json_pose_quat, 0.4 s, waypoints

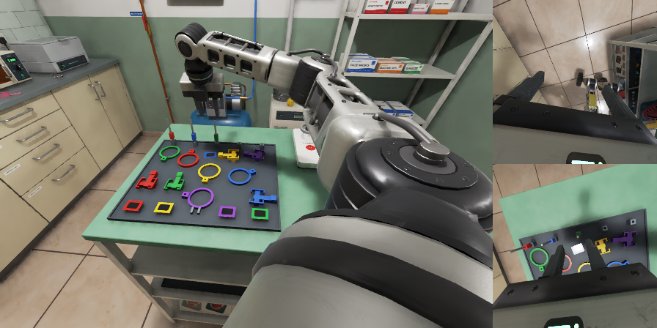R 519 -479 1013, 15 -25 -96, -86 -50 0, 40. L 420 358 1069, 0 0 -100, 0 -100 0, 110. Base. Head -55 40. Camera 89 -70 1284, 44 -63 -64, -82 -57 0
{"right": {"position": [0.519, -0.479, 1.013], "rotation": [0.074, 0.858, -0.492, 0.129], "gripper": 0.040}, "left": {"position": [0.420, 0.358, 1.069], "rotation": [0.000, 1.000, 0.000, 0.001], "gripper": 0.110}, "base": [0.000, 0.000, 0.000], "head": [-0.959, 0.695]}

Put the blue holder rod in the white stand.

{"right": {"position": [0.579, -0.445, 0.982], "rotation": [0.074, 0.860, -0.489, 0.129]}}
